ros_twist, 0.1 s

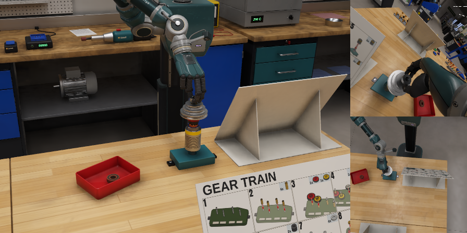R 539 -80 1092, 1 -1 -100, 98 21 0, 25, tips 15 27 124, 24 68 125, 6 66 124, -10 43 56, -22 42 51. Base. Camera 1736 -421 1583, -89 21 -41, 22 97 1

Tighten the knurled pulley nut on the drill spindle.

twist: {linear: {x: 0.000, y: 0.000, z: 0.000}, angular: {x: 0.05, y: -0.01, z: -2.03}}
gripper: {position: 0.010}
thumb: {thumb_x: 0.003, thumb_y: 0.012, thumb_z: 0.007}
index: {index_x: 0.000, index_y: -0.012, index_z: 0.000}
middle: {middle_x: 0.000, middle_y: 0.000, middle_z: 0.000}
ring: {ring_x: 0.000, ring_y: 0.000, ring_z: 0.000}
little: {little_x: 0.000, little_y: 0.000, little_z: 0.000}
cmd_vel: {linear: {x: 0.000, y: 0.000}, angular: {z: 0.00}}
